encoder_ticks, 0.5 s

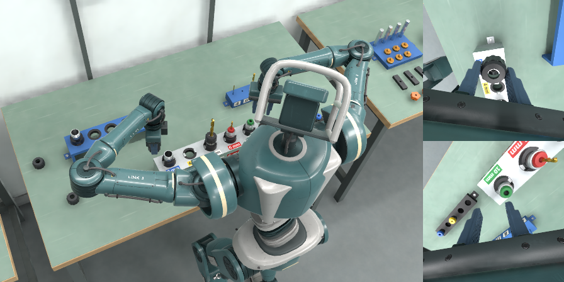R joints 96 47 -93 128 -86 88 -66, 340 -144 999, 0 1 -100, 54 84 1, 39. L joints 106 66 -105 127 -85 87 128, 356 258 998, 0 1 -100, 93 -38 0, 40. Torso joints 414. Base. Camera -480 543 2307, 49 -29 -82, -44 -90 6
3142,2578,993,3510,1073,3049,1298,39,3256,2803,857,3494,1082,3035,3499,40,414,0,0,2048

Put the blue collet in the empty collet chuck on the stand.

3076,2836,933,3546,969,3000,1071,39,3303,2545,919,3452,1195,3029,3684,31,414,0,0,2048
